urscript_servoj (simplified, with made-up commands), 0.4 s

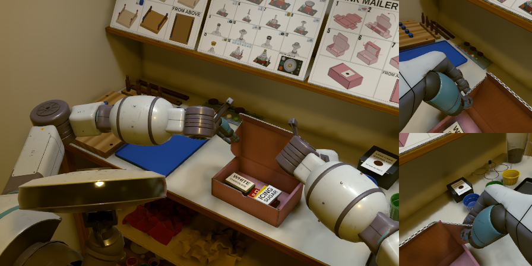R joints 135 53 -91 115 50 -77 138, 842 -181 1003, 50 47 -73, 58 -81 -12, 0, tips 19 50 152, 25 67 155, 8 56 79. L joints 128 40 -83 113 46 -91 144, 838 81 1004, 53 -44 -73, -53 -84 13, 0, tips 24 -48 153, 30 -71 156, 6 -66 154. Torso joints 283. Base. Camera -222 -468 1852, 69 44 -57, 54 -84 0
right: servoj([2.3482, 0.9217, -1.5908, 2.0014, 0.8773, -1.3519, 2.4079])
right: rq_move(255)
right: set_thumb([0.019, 0.050, 0.152])
right: set_index([0.025, 0.067, 0.155])
right: set_middle([0.008, 0.056, 0.079])
left: servoj([2.2288, 0.7065, -1.4407, 1.9735, 0.8028, -1.5901, 2.5203])
left: rq_move(254)
left: set_thumb([0.024, -0.048, 0.153])
left: set_index([0.030, -0.071, 0.156])
left: set_middle([0.006, -0.066, 0.154])
set_torso([0.283])
set_base([0.000, 0.000, 0.0000])

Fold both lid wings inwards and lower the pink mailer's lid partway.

right: servoj([2.2970, 0.8793, -1.5531, 2.0362, 0.8663, -1.4324, 2.6828])
right: set_thumb([0.024, 0.063, 0.147])
right: set_index([0.028, 0.048, 0.148])
right: set_middle([0.009, 0.056, 0.078])
left: servoj([2.1819, 0.6544, -1.4095, 1.9928, 0.8015, -1.6606, 2.7821])
left: rq_move(255)
left: set_thumb([0.023, -0.061, 0.149])
left: set_index([0.030, -0.056, 0.150])
left: set_middle([0.006, -0.062, 0.152])
set_torso([0.281])
set_base([0.000, 0.000, 0.0003])
